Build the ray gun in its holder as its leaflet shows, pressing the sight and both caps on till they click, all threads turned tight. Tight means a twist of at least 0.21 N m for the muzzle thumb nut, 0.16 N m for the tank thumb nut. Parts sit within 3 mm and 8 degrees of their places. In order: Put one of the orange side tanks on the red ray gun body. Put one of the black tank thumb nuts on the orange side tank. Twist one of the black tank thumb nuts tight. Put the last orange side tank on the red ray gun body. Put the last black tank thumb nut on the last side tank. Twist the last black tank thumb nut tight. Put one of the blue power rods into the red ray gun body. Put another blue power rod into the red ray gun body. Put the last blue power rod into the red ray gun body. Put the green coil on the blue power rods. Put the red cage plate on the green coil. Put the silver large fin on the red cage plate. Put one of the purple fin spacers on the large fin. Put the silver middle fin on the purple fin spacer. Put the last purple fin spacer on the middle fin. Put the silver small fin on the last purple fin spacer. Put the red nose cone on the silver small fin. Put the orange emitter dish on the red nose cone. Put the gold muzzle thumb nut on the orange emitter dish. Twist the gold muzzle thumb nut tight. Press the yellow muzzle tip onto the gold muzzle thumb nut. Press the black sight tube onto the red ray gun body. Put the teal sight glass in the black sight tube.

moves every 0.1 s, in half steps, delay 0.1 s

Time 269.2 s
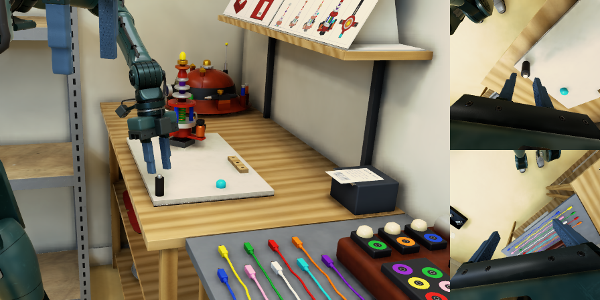C519 R462524404500600501520499598110e418480343 L467608529515598487567500575035e425514590

L501542502
L500546500
L500538500
L500524500
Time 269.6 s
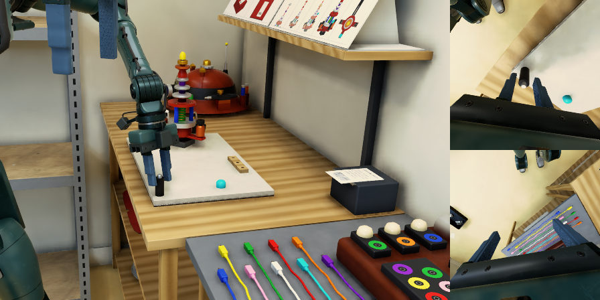C519 R462524404500600501520499598110e418480343 L467617529515598487567500574035e427519588

L500510500
hold
hold
L500500500500500500477
hold
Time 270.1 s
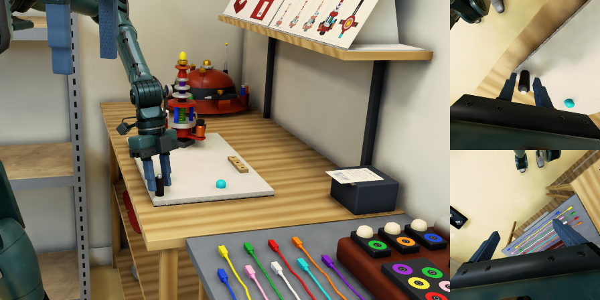C519 R462524404500600501520499598110e418480343 L467618529515598487567500575035e428519588

hold
hold
hold
hold
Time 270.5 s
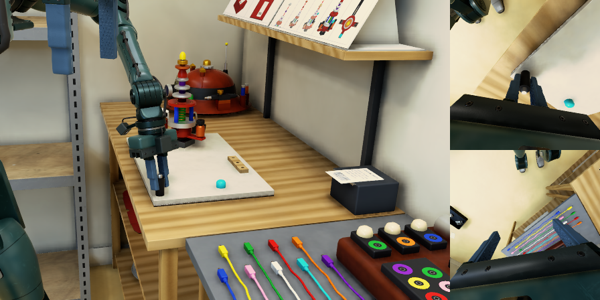C519 R462524404500600501520499598110e418480343 L467618529515598487567500575020e427519588

L500498500
L500486503500500500490
L499476506500498500500
L501476517500492500500
L501480533500484500500
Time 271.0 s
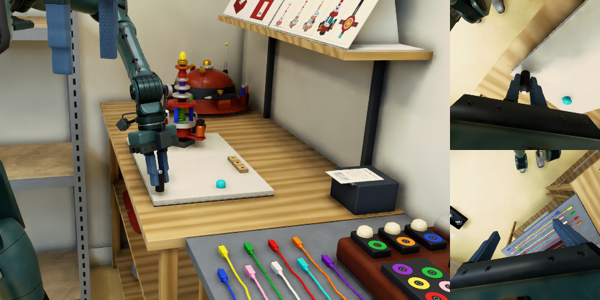C519 R462524404500600501520499598110e418480343 L467615531515598487565500576020e426517589

L498482554500476500500
L496482571500468500500
L498480579500464500500
L498480582500464500500
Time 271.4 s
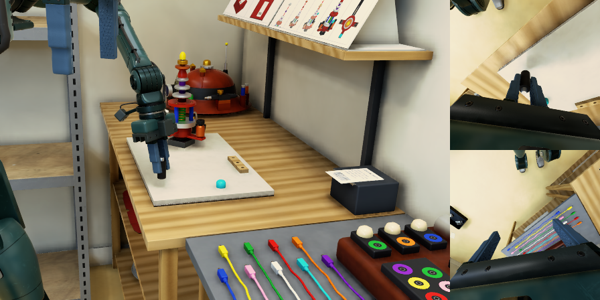C519 R462524404500600501520499598110e418480343 L467611544518598491547500588020e419508592

L496482583500464500500
L496482583500462500500
L499482584500462500500e463470505
L498480582500464500500e461472503
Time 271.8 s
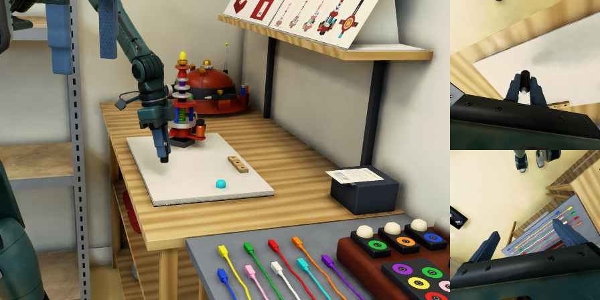C519 R462524404500600501520499598110e418480343 L467607562519598496522500598020e411500594

L498480582500462500500e472472500
L496482583500462500500e476472499
L496482583500464500500e476478499
L496480583500464500500
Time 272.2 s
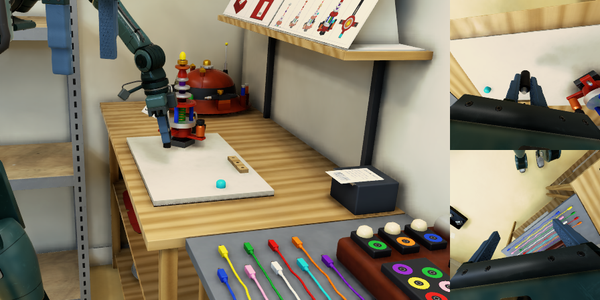C519 R462524404500600501520499598110e418480343 L467603579520598501495500600020e405494594

L496480583502462499500
L496482583502462499500
L496482583500464500500
L495482582500464500500
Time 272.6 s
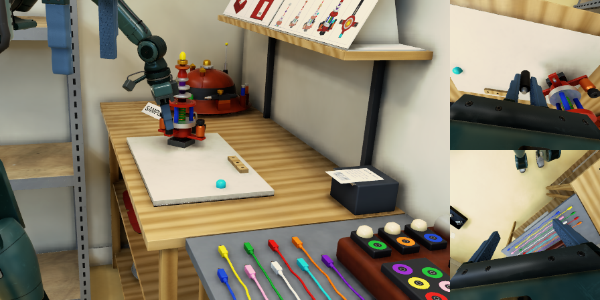C519 R462524404500600501520499598110e418480343 L466599597519598507468499595020e402491593

L497482575501466502500
L498486564501470502500
L498492548500478500500
L498502535500486500500
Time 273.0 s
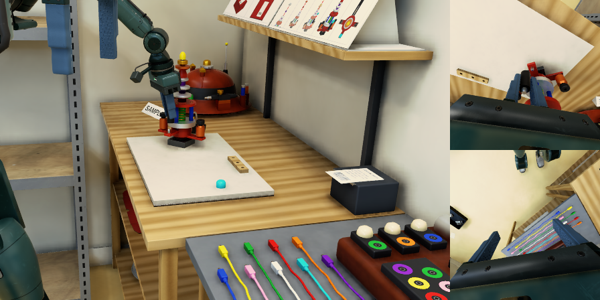C519 R462524404500600501520499598110e418480343 L466596610517598511449499586020e401491593

L498512520500492500500
L499516508
L498512501
hold
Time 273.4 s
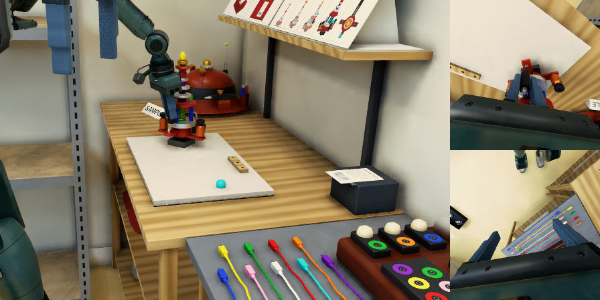C519 R462524404500600501520499598110e418480343 L465598613516598512446499584020e403492594

hold
L502500499
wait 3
L496506498
L492512496
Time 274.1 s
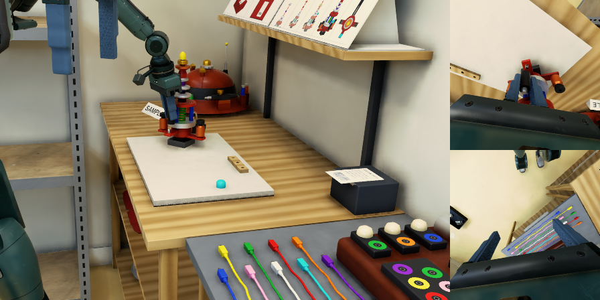C519 R462524404500600501520499598110e418480343 L465598613517598512446499584020e403493594

L493514495
L497512497
L499512498
L497512500
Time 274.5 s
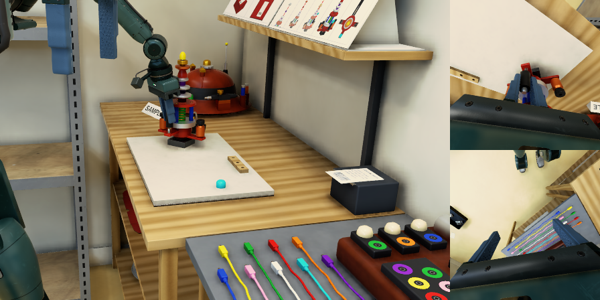C519 R462524404500600501520499598110e418480343 L464601612517598512446499584020e404493594

L500512500
L500512500
L500508500
L500504500
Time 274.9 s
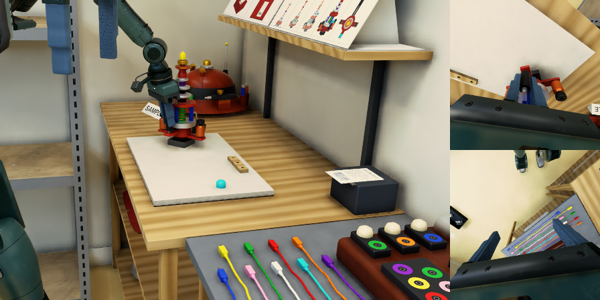C519 R462524404500600501520499598110e418480343 L464604612516598512446499584020e405494594

hold
hold
L500506500
L500512500
L499514498506498498500
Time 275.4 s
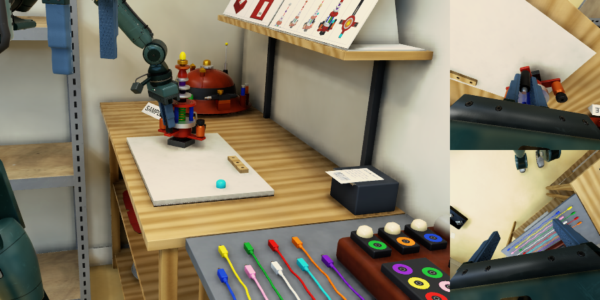C519 R462524404500600501520499598110e418480343 L464605612516598512446499584020e406495594

L497514497511498494500
L497518497509500495500
L498520501
L500522503
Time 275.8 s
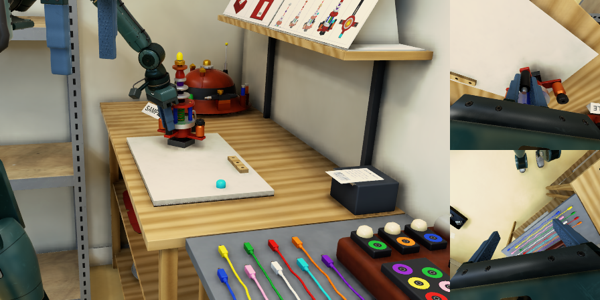C519 R461524403500600501520499598110e418480343 L464606611520597517445496584020e406495594

L501524504
hold
hold
L501520504
L501514504498500501500
